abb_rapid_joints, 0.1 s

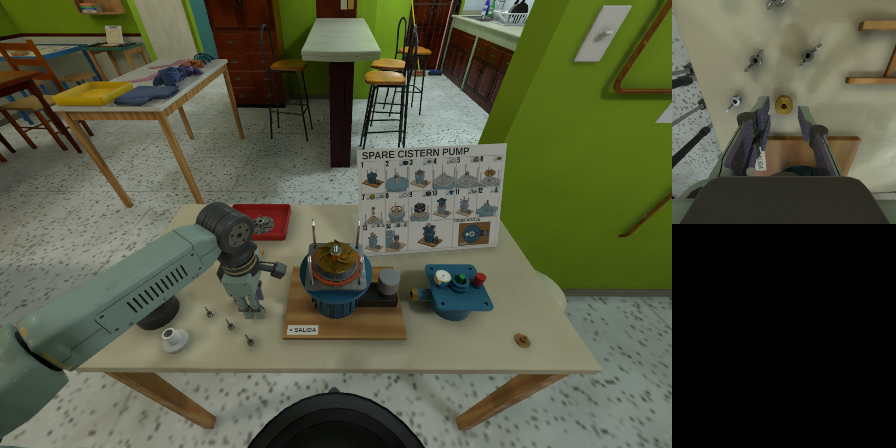R joints -94 93 89 128 87 89 56, 554 184 47, 0 0 -100, 100 0 0, 37. Torso joints 619. Base. Head 0 43. Camera 239 0 594, 73 0 -68, 0 -100 0
MoveAbsJ [-93.7,93.1,88.9,128.3,86.7,88.8,55.6], vmax, fine, tool0;
g_MoveTo 36.5;
Set_torso [618.8];
Set_base [0.0,0.0,0.0];
Set_head [0.0,43.0];

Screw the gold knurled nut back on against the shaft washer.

MoveAbsJ [-93.7,92.9,89.2,128.3,87.1,88.6,55.7], vmax, fine, tool0;
Set_base [0.2,0.0,0.0];
